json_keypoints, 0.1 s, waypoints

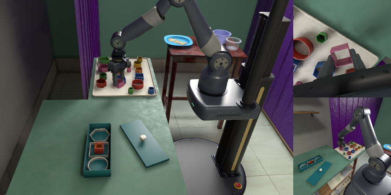R 539 -70 77, 0 0 -100, 68 73 0, 41. Base. Camera 581 1075 754, -14 -82 -56, -99 13 6
{"arm": {"points": [538.3, -69.3, 196.7, 518.0, -92.1, 76.7, 559.5, -47.5, 76.7]}, "base": [0.0, 0.0, 0.000]}

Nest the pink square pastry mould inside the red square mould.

{"arm": {"points": [559.8, 26.4, 212.1, 544.7, 4.5, 92.3, 575.5, 46.4, 92.0]}, "base": [0.1, -0.6, 0.000]}
